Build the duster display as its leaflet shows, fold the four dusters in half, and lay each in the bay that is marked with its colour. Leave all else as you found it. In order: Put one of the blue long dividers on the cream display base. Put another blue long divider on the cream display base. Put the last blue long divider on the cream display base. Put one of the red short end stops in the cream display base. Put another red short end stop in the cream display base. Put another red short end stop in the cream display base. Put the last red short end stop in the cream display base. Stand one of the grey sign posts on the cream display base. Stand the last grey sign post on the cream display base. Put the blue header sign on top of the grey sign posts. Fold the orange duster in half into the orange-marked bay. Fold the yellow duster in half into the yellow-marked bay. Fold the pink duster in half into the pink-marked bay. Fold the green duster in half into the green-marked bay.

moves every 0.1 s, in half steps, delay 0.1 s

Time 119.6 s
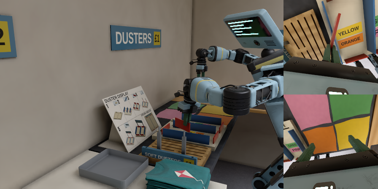C513 R606579706500600500546500589110e682531716 L554609561492598516590500544005e582558479

L493500580500534500500
L493500582500534500500
L493500582500532500500
L493500580500532500500e470504572
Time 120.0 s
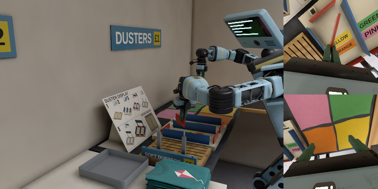C513 R606579706500600500546500589110e682531716 L552609579496598518598500520005e574560495

L493500580502532500500e474500573
L493500582502532502500e477502576
L493500580500534502500e478500582
L491500580500534500500
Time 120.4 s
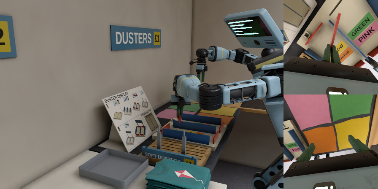C513 R606579706500600500546500589110e682531716 L550609597500598518600501494005e568560512

L491500580500532500500
L493498580502532500500
L493500578502532500500
L493502578500532502500
